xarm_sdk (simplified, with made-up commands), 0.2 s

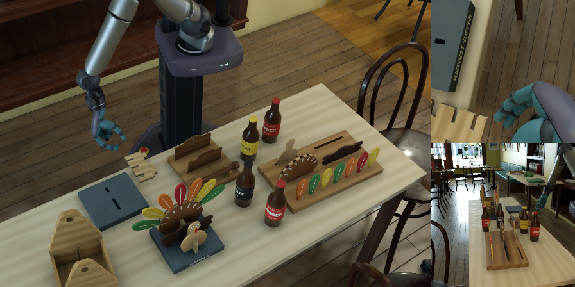R 337 -352 51, 41 69 -60, 15 -70 -70, 26, tips 15 26 125, 24 67 125, 6 68 125, -10 40 66, -21 39 60. Base. Camera 1608 -523 1401, -63 26 -73, 33 94 5
arm.set_servo_cartesian([337.4, -351.7, 51.4, -130.8, -22.8, -12.5])
arm.set_gripper_position(232)
arm.move_thumb(15.0, 26.3, 124.5)
arm.move_index(23.6, 67.4, 125.3)
arm.move_middle(6.0, 67.5, 125.1)
arm.move_ring(-10.0, 40.3, 66.0)
arm.move_little(-21.3, 39.3, 59.6)
base.move(0.0, 0.0, 0.0)

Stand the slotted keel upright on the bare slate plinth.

arm.set_servo_cartesian([332.9, -359.2, 38.3, -118.1, -18.5, -20.0])
arm.set_gripper_position(234)
arm.move_thumb(15.1, 26.0, 124.6)
arm.move_index(23.4, 67.4, 126.0)
arm.move_middle(6.0, 67.7, 125.8)
arm.move_ring(-10.0, 40.3, 66.1)
arm.move_little(-21.0, 39.3, 59.7)
